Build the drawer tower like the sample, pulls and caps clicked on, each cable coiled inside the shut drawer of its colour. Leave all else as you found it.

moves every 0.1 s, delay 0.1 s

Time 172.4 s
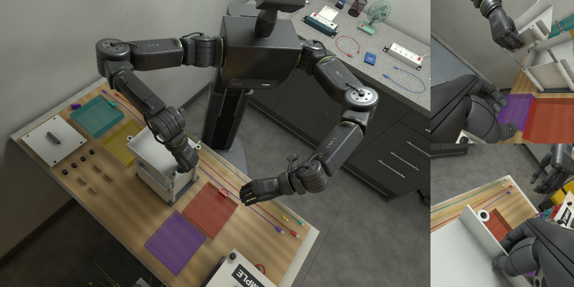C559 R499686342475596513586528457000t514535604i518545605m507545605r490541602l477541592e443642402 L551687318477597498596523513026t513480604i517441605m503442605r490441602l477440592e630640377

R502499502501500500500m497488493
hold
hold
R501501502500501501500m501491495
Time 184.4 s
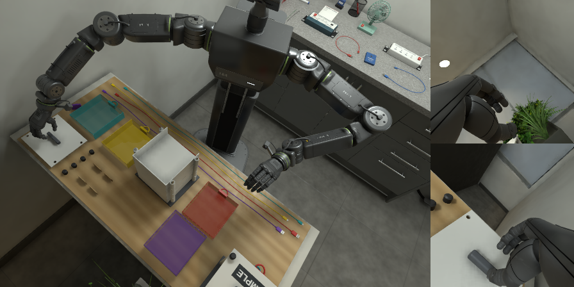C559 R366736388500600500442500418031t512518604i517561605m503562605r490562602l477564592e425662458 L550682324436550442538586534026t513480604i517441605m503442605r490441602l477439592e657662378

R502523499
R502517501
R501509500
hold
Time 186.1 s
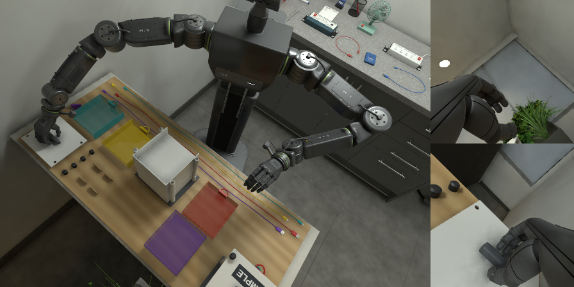C559 R367743388500600500442500418027t512520604i517559605m503559605r490560602l477562592e426666455 L550682324436550442538586534026t513480604i517441605m503442605r490441602l477439592e657662378

Rt500504500i500495500m500495500r500495500l500495500
Rt500504500i500495500m500495500r500495500l500495500
Ri500495500m500495500r500495500l500494500
Rt500504500i500495500m500495500r500495500l500494500
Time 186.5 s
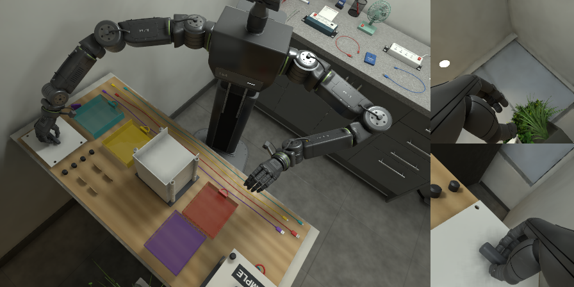C559 R367743388500600500442500418015t512525604i517553605m503553605r490554602l477556592e426666455 L550682324436550442538586534026t513480604i517441605m503442605r490441602l477439592e657662378

Rt500502500i500495500m500495500r500495500l500494500
Rt500499500i501500500m500497500r500495500l500494500
Rt501514495i500493497m500497498r500495500
Rt503528488i499487494m501494497l501497500
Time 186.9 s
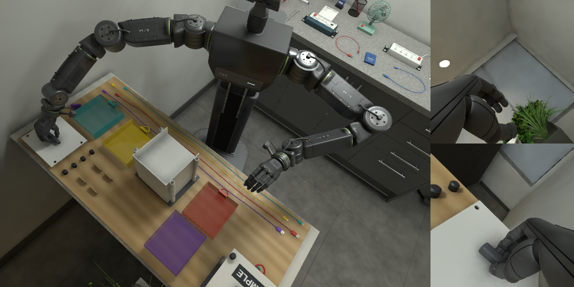C559 R367743388500600500442500418012t512525605i518550606m503548606r489547602l476548592e426666455 L550682324436550442538586534026t513480604i517441605m503442605r490441602l477439592e657662378

Rt505537480i499481491m501491495r501495498
Rt505535481r501493497
Ri500480491m500490495l500499500
Rr500496498
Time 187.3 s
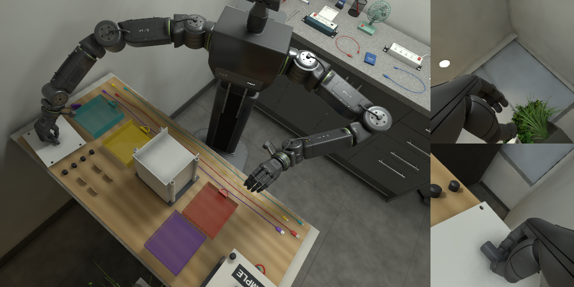C559 R367743388500600500442500418007t514529604i515550605m504548605r490546602l477546592e426666455 L550682324436550443538586534026t513480604i517441605m503442605r490441602l477439592e657662378

Rt502533482i501478490
Rt501533482
hold
R501495501500499500500
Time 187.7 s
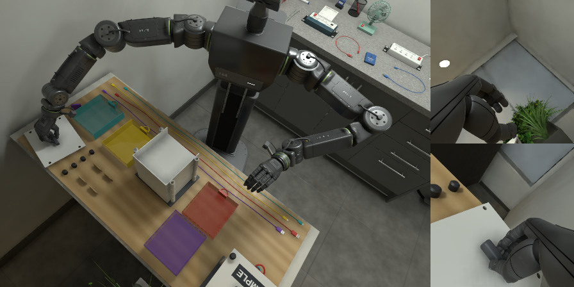C559 R367743388500600500442500418007t516529604i518550606m503547605r489544602l477545592e426666455 L550682324436550442538586534026t513480604i517441605m503442605r490441602l477439592e657662378

R501490501500497500500
R503480500500495499500t500533482
R506471500500493499500e498487509
R514461497500493500500e497480516
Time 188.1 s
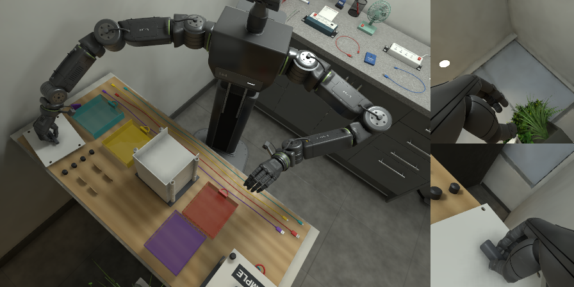C559 R367739388500600500445500416007t515529604i518550606m503547605r489545602l477545592e425664457 L550682324436550443538586534026t513480604i517441605m503442605r490441602l477439592e657662378

R523454495500494500500e497478523
R536451491500496500500e499480529
R547450488t499533482e501485529
R555451485e502490525
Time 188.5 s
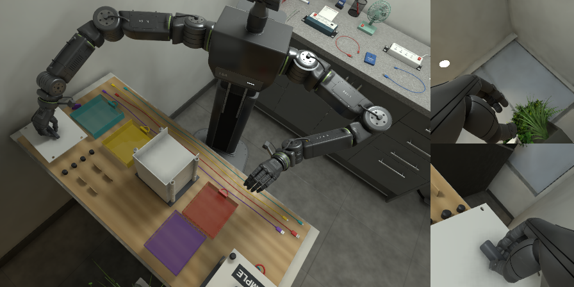C559 R374726386500600500451500413007t515528604i518550606m503547605r489545602l477545592e425658464 L550682324436550442538586534026t513480604i517441605m503442605r490441602l477439592e657662378

R559452483e503492519
R561453483
R561453483
R561453483
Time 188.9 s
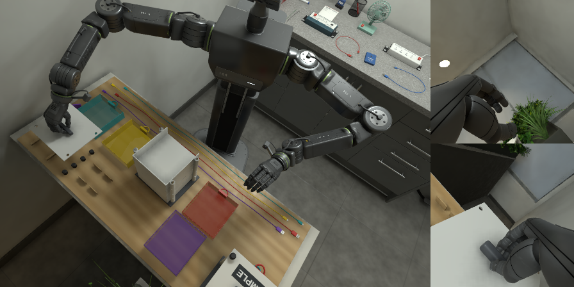C559 R393710380500600500451500413007t514528604i518550605m503548605r489546602l477545592e425655472 L550682324436550443538586534026t513480604i517441605m503442605r490441602l477439592e657662378

R561454483500500500500
R562457482
R564462482e500482479
R567470481500501499500t499533482r501495498e501479473
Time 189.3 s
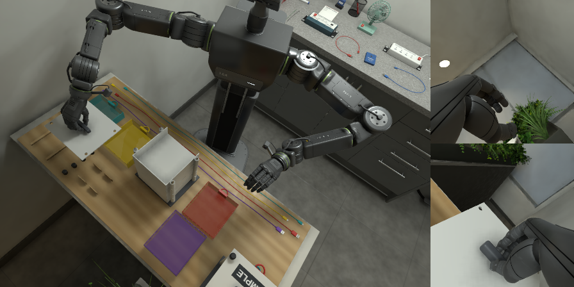C559 R414694374500600500451500413007t514528604i518550605m503548605r489546602l477545592e425652471 L550682324436550442538586534026t513480604i517441605m503442605r490441602l477439592e657662378

R569479481e502478469
R572488480e504477463
R574494480e507477456
R574497480e511477451
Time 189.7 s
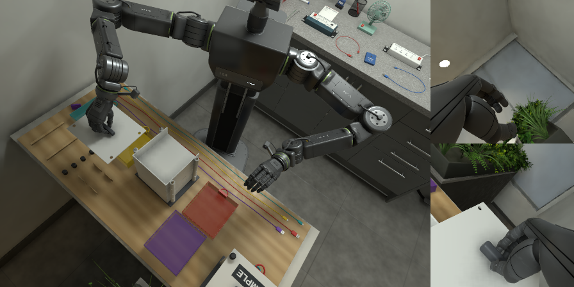C559 R441686367500600500450500413007t513528604i518549605m503548605r489546602l477545592e427642457 L550682324436550442538586534026t513480604i517441605m503442605r490441602l477439592e657662378

R574499480e517472447
R573500480e523468445
R570500481499500500500r501494497e531463446
R560501484e531469453
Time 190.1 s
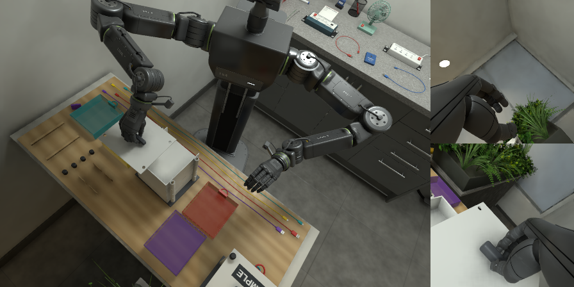C559 R464686360500600500450501413007t513528604i518549605m503548605r489546602l477545592e431635443 L550682324436550442538586534026t513480604i517441605m503442605r490441602l477439592e657662378

R548502488e529476462
R532503493e522482475
R517503497e515487486
R506501500
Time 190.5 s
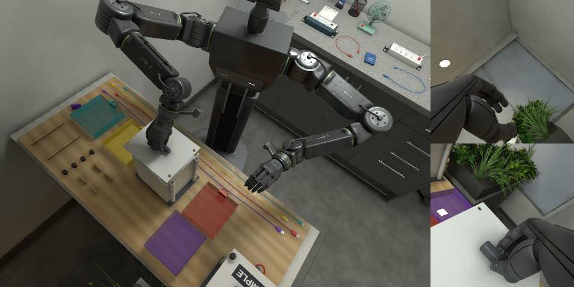C559 R483687355500600500450500413007t513528604i518549605m503548605r489546602l477545592e442625429 L551682324436550442537586534026t513480604i517441605m503442605r490441602l477439592e657662378

hold
R500499501
hold
hold
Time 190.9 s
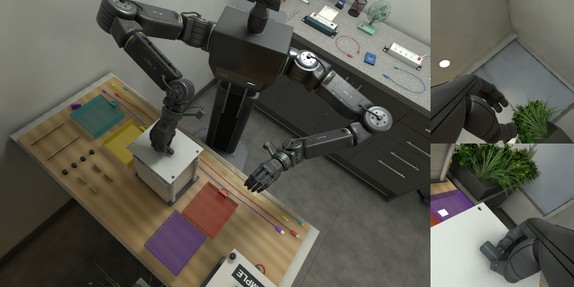C559 R484687355500600500450500413007t513528604i518549605m503548605r489546602l477545592e444623428 L550682324436550442538586534026t513480604i517441605m503442605r490441602l477439592e657662378

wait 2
R499500502
R499500503
hold
R499499502
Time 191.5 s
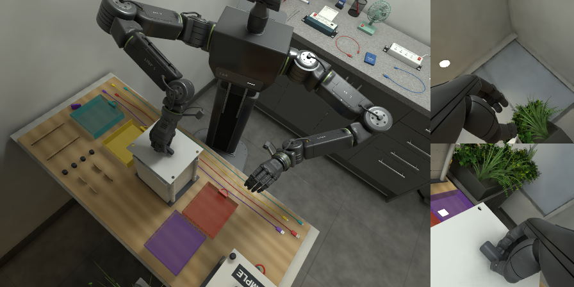C559 R484688355500600500450500413007t513528604i518549605m503548605r489546602l477545592e443623428 L550682324436550443538586534026t513480604i517441605m503442605r490441602l477439592e657662378

hold
Rt499533483i498478489
hold
R500500501
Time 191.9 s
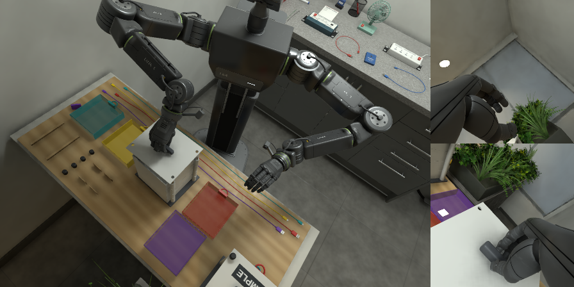C559 R484688355500600500450500413007t513528604i518549605m503548605r489546602l477545592e443623428 L550682324436550443538586534026t513480604i517441605m503442605r490441602l477439592e657662378

R501502501499501500500
R501505502499502500500
R502509502498503501500
R502512502497502501500
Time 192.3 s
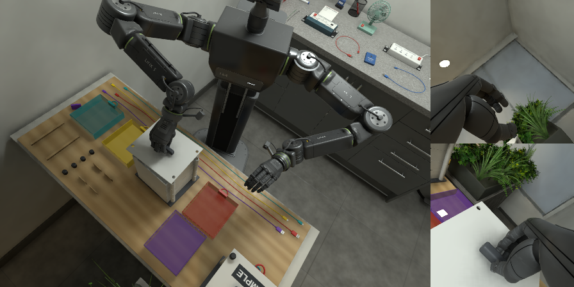C559 R484689355500600499449499414008t512528604i518549605m503548605r489546602l477545592e443624428 L550682324436550443538586534026t513480604i517441605m503442605r490441602l477439592e657662378

R502513502497502501500
R501513502
R500512502
R500510502
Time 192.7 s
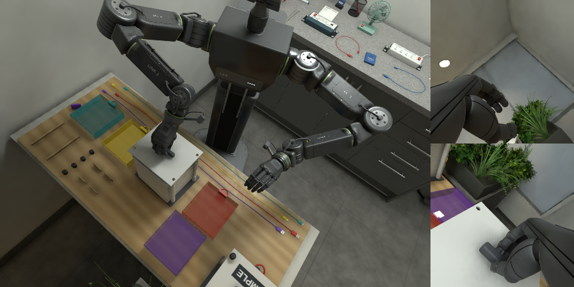C559 R485694355499600496447496415007t512528604i518548605m503548605r489546602l477545592e444626425 L550682324436550443538586534026t513480604i517441605m503442605r490441602l477439592e657662378

R500510502t500534482l500499499
R500511502
Rt506535481i499481491r501496498l501498499
R499511502
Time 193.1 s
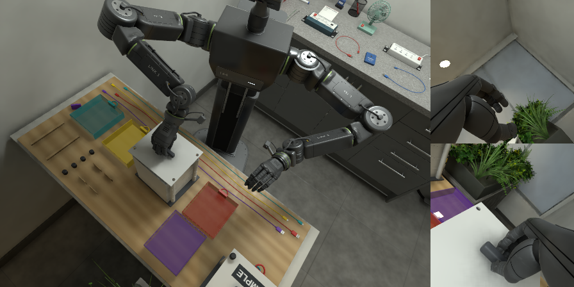C559 R485694355499600495447495415007t512528604i517549605m502548605r489547602l477545592e443626425 L551682324435550442537586533026t513480604i517441605m503442605r490441602l477439592e657662378

R499511501
R499511501
hold
hold
R499509501
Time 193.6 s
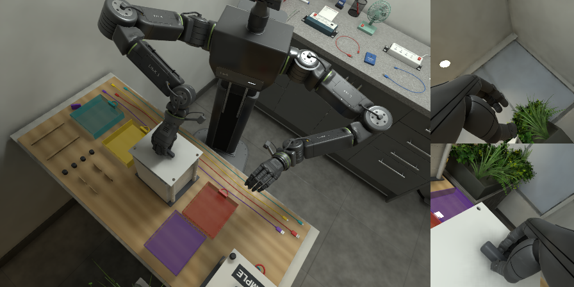C559 R485694355499600496448496415007t512529604i516549605m502548605r489547602l477545592e443626425 L551682324435550442537586533026t513480604i517441605m503442605r490441602l477439592e657662378

R499507501
R499504501500502499500e503498498
R499501502500503500500
R500499502500503500500
R500498502499503500500
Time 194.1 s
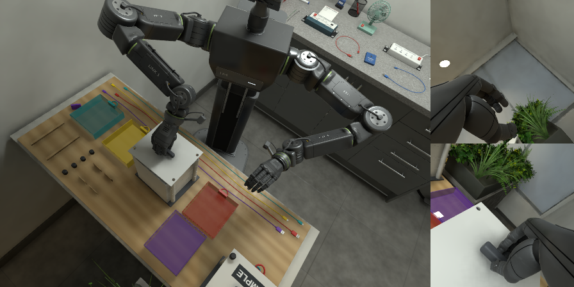C559 R485694355499600496447496416007t513528604i516549605m502548605r489547602l477545592e444625425 L550682324435550443537586534026t513480604i517441605m503442605r490441602l477439592e657662378

hold
R500498502499502500500
hold
hold
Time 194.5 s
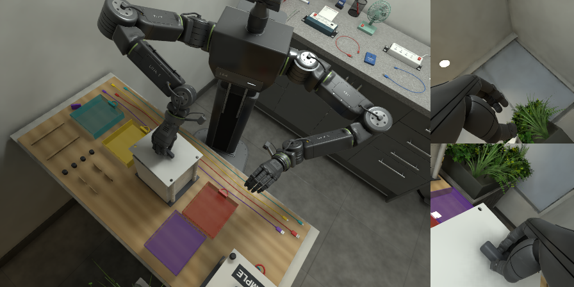C559 R485694355499600495444495417007t513529604i516550605m502548605r489547602l477544591e444625425 L550682324436550443537586534026t513480604i517441605m503442605r490441602l477439592e657662378

hold
Rt503533482i501478490r501497499
hold
Rt501532482i501476489
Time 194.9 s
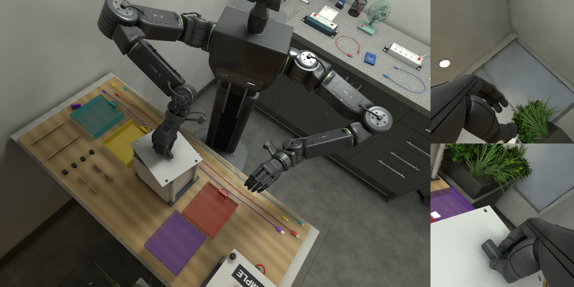C559 R485694355499600495444495417007t515530604i516551606m502548605r490545601l478544591e444625425 L550682324436550443537586534026t513480604i517441605m503442605r490441602l477439592e657662378

hold
R500498502
R500497502500498500500
R500497502500496500500
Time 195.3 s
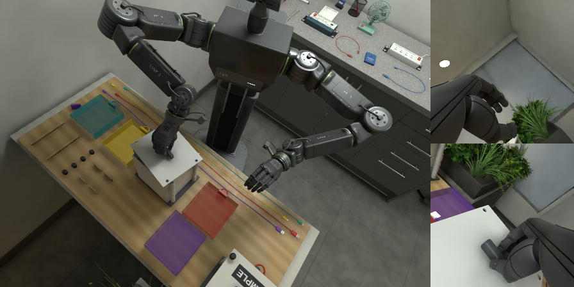C559 R485694355499600495444495417007t515530604i516551606m502548605r490546601l478544591e444625425 L550682324436550443538586534026t513480604i517441605m503442605r490441602l477439592e657662378

R500498502499494500500
R499498502499493500500
R499499502499491500500
R499499502499491500500t500532482r500498499
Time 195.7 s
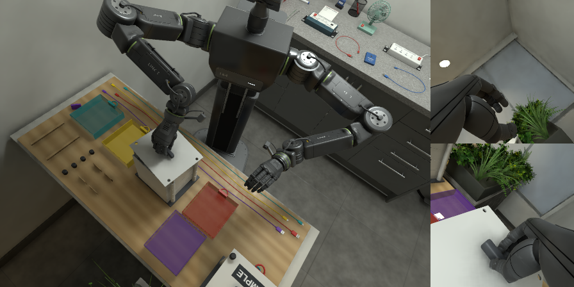C559 R485693355499600494449495414007t515530604i516551606m502548605r490546601l478544591e443625426 L550682324435550443538586534026t513480604i517441605m503442605r490441602l477439592e657662378

R500499502499493499500
R500499502499495499500
hold
R500499502500498500500
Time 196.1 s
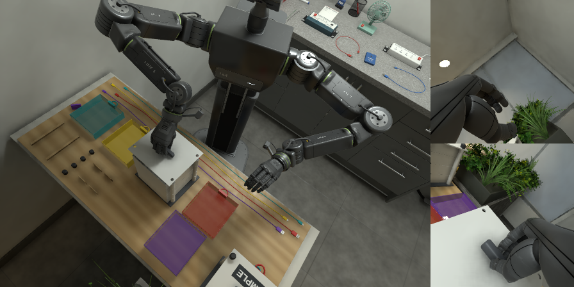C559 R485693356500600493458494410007t515530604i516551606m502548605r490546602l478544591e441627429 L550682324436550443538586534026t513480604i517441605m503442605r490441602l477439592e657662378

hold
hold
Rt499532482
hold
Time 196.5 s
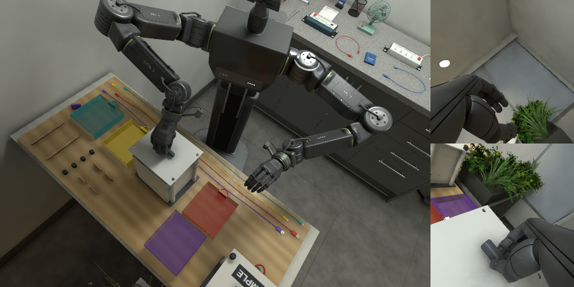C559 R485693356500600493459494409007t515530604i516551606m502548605r490546602l478544591e440627429 L550682324436550443538586534026t513480604i517441605m503442605r490441602l477439592e657662378

hold
hold
R500499501
R500499500499501500500
R500500500499502500500m502489494
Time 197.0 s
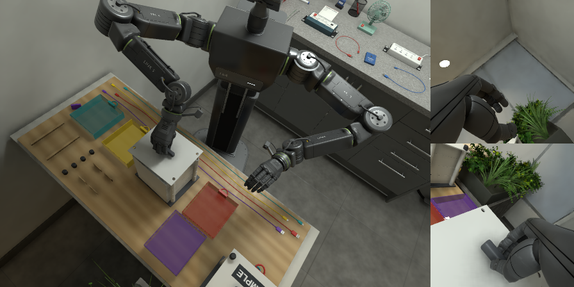C559 R485693356500600493459494409007t514530604i516551606m502548605r490546602l478544591e441627429 L550682324436550443538586534026t513480604i517441605m503442605r490441602l477439592e657662378

R500501500
R500502500
R500503501499501500500
R500504501
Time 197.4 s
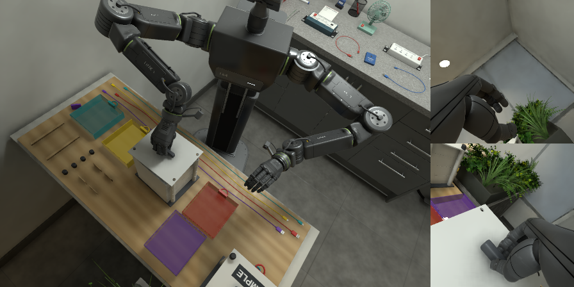C559 R485694355500600493457493410007t514530604i516551606m504549605r490547602l478544591e441627428 L550682324436550443538586534026t513480604i517441605m503442605r490441602l477439592e657662378

R500504501
R500504501
hold
hold
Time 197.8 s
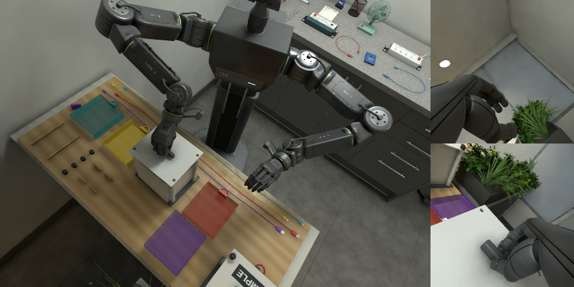C559 R485694355500600492457492410007t514530604i516551606m504549605r490547602l478544591e441627428 L550682324435550442537586534026t513480604i517441605m503442605r490441602l477439592e657662378

R499503501
R499502502
R499501502500501500500
R499499501
R500499501500502500500
R500498501499503500500
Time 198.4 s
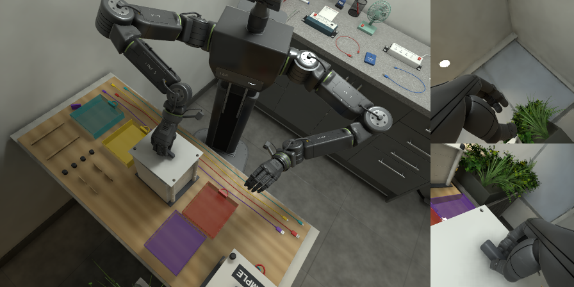C559 R485694355500600492456493410007t514530604i516551606m505549605r490547602l478544591e441627428 L550682324435550443537586534026t513480604i517441605m503442605r490441602l477439592e657662378

R500499502499503500500t499532482i500476488l501500500
R500500502499503500500
R500502501499502500500
R500504501
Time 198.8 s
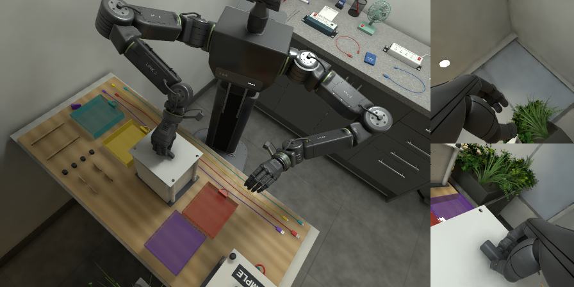C559 R485694355499600491453492412007t514529604i517550606m505549605r490547602l478544591e441627427 L550682324436550443537586534026t513480604i517441605m503442605r490441602l477439592e657662378

hold
R500503502
hold
hold
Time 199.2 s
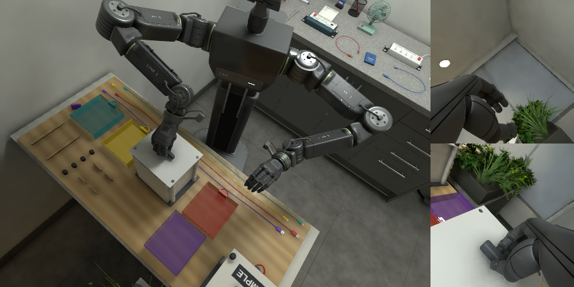C559 R485695355499600491452492413007t514529604i517550606m505549605r490547602l479544591e442628427 L550682324436550443537586534026t513480604i517441605m503442605r490441602l477439592e657662378

R500499501
hold
Rl499500500
hold
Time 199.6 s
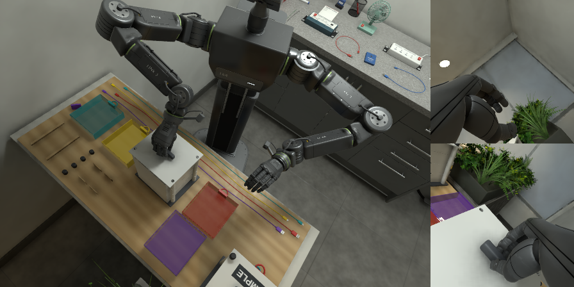C559 R485695355499600491452492413007t514529604i517550606m505549605r490547602l479544591e441628427 L550682324435550443537586534026t513480604i517441605m503442605r490441602l477439592e657662378

R500500501
R500502501
R500503501500500501500e503497497
R499504500501500501500e504498496
R499503500
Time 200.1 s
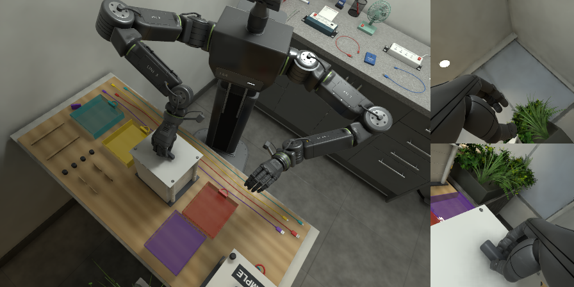C559 R485696355499600491452491413007t514529604i517550606m505549605r490547602l478544591e442628426 L550682324436550443538586534026t513480604i517441605m503442605r490441602l477439592e657662378

hold
hold
hold
R500500501t499525489i499482492m500492496r500498499
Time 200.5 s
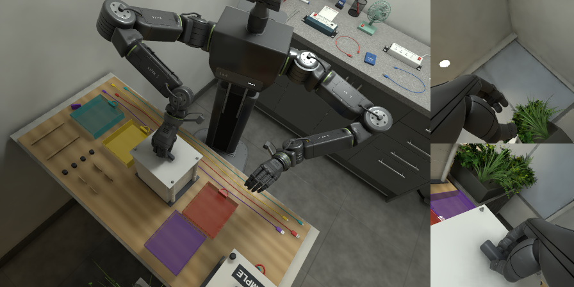C559 R485697355498600492452492413007t514529604i517550606m505549605r490547602l478544591e442628426 L550682324436550442537586534026t513480604i517441605m503442605r490441602l477439592e657662378

Rt499509497i500494498m500497499r500499500
Rt500499500i501500500m500501500r500501500
Rt500499500i501501500m500501500r500502500l500502500
Rt500499500i500502500m500502500r500502500l500503500
Rt500499500i500502500m500502500r500503500l500503500
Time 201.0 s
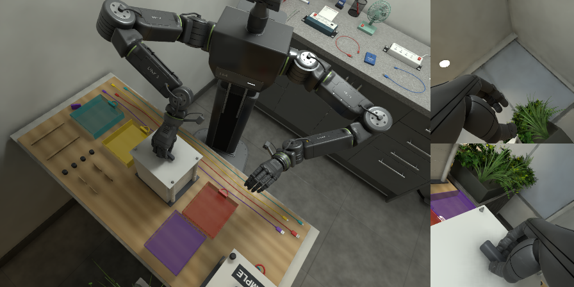C559 R485697355498600492452492413012t514526604i517552606m505550605r490548602l478545591e442628426 L550682324436550443538586534026t513480604i517441605m503442605r490441602l477439592e657662378

Rt499495500i500505500m500506500r500507500l499507500
Rt499494500r500508500l499510501
Rt499496500m499504500l500510501
Rt499499500i500501499l500507500
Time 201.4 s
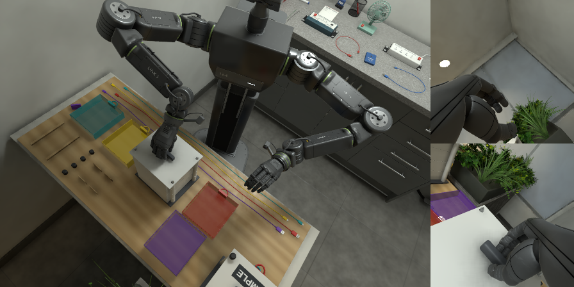C559 R485697355498600492452492413022t513521604i517557606m504556605r490556602l477555592e442628426 L550682324436550443538586534026t513480604i517441605m503442605r490441602l477439592e657662378

hold
hold
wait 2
R500496502t500495500i500504500m500505500r500505500l500505500
R500491502
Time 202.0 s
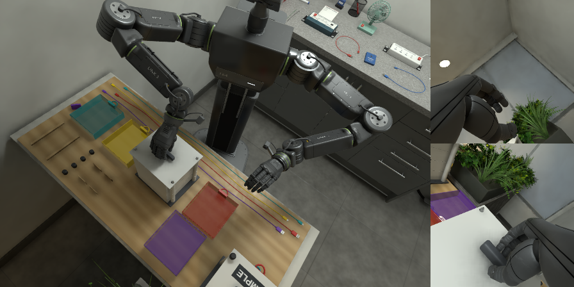C559 R485697355498600492452492413022t513522604i517557605m504556605r490557602l477558591e442628426 L550682324436550443537586534026t513480604i517441605m503442605r490441602l477439592e657662378

R500484501
R500480501
R500479501
R500481502
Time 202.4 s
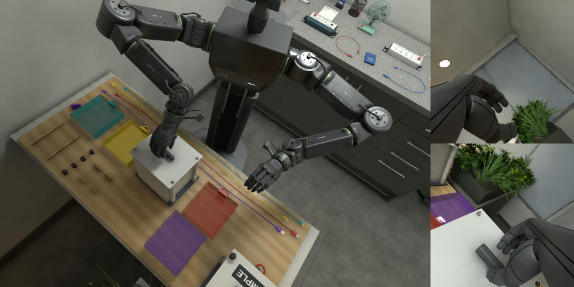C559 R485693355498600492452492413031t513517604i517561605m504561605r490562602l477563591e442626427 L550682324435550443537586534026t513480604i517441605m503442605r490441602l477439592e657662378

R499487502
R499493501
hold
hold
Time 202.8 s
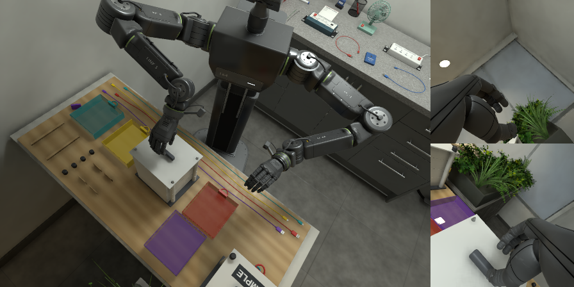C559 R485688355498600492452492413031t513517604i517561605m504561605r490562602l477563591e442624429 L550682324436550443537586534026t513480604i517441605m503442605r490441602l477439592e657662378

hold
Ri500501500
Rt500497501i501505501m500502500r500499500
Rt500489502i501513502m500509501r500490496l501495500
Rt500480500i502519501m501519501r501475480l503481493
Rt500477498i502522498m501524500r502474464l506469474
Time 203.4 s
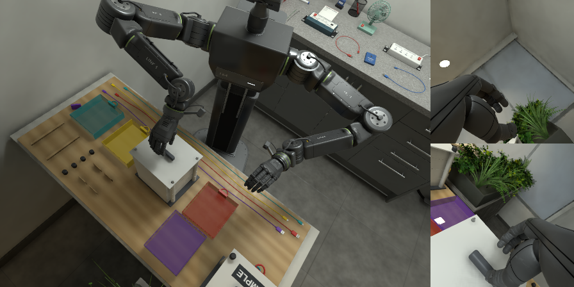C559 R485688355498600492452492413046t513510606i518570607m504567606r490555599l477560591e442624429 L550682324436550443538586534026t513480604i517441605m503442605r490441602l477439592e657662378

Rt500483497m501519498r501484461l504477465
Rm501511499r500497476l502490469
Rr500500489l500499485
Rr500500496
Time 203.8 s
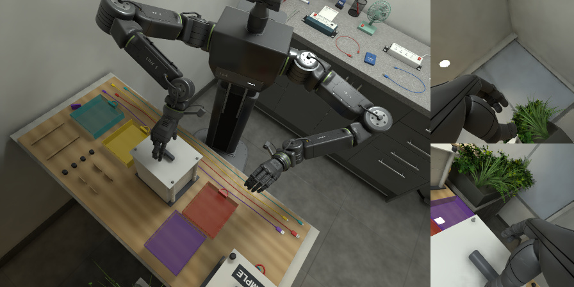C559 R485688355498600492452492413080t513491603i520588604m505588605r491534559l482532557e442624429 L550682324436550443538586534026t513480604i517441605m503442605r490441602l477439592e657662378

Rl500500498
hold
Rl501500498
Rt500504501i500497501m500498500
R495500503500499500500t500512502i500491501m500493500l500500499
R488500505500497500500t500517502i500486501m500488500
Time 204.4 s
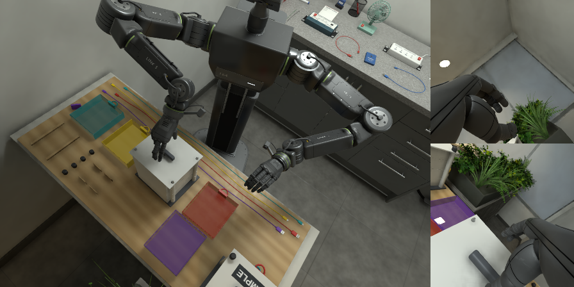C559 R485688355498600492452492413080t513492603i520587605m505589606r491534555l482532551e442624429 L550682324436550443537586534026t513480604i517441605m503442605r490441602l477439592e657662378

R475500509501494500500t500514501i500488500m500489500e485506523
R460499513501491500500t500510500i500490500m500489500
R446500517502488500500t500510500i500489500m500489500e469527551
R435501520502486500500t500512500i500489500m500488500e469537559
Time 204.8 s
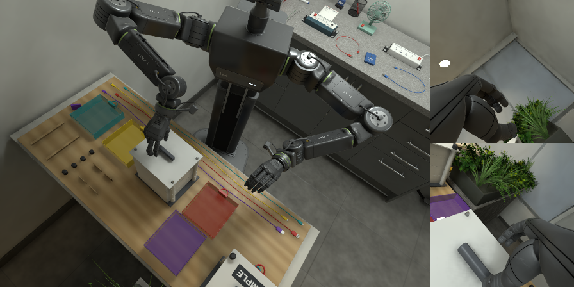C559 R477688357499600493458493410055t513507605i520573605m505576606r491534555l482532550e437626436 L551682324435550443537586534026t513480604i517441605m503442605r490441602l477439592e657662378

R431506521502485500500t500505500i500490500m500488500e473545559
R431512521502485500500t500504500m500494500
R436523520502486501500t500503500m500495500
R441533519502487501500t500507499i500497499m500497499l501501499
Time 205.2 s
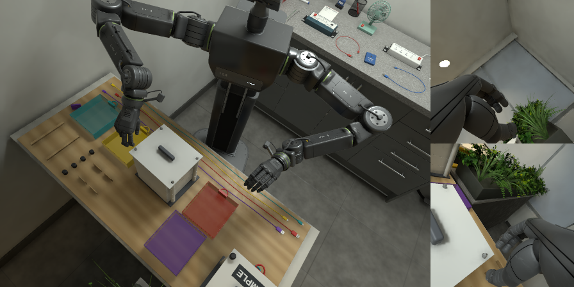C559 R454690363501600495474495403033t513516605i520561606m505563606r491534555l482532550e427641457 L550682324435550443538586533026t513480604i517441605m503442605r490441602l477439592e657662378

R445542517502487501500t500502500i500500499
R447548516502488501500m500499500
R448552516501488501500i500501500
R449553517501488501500t500499500
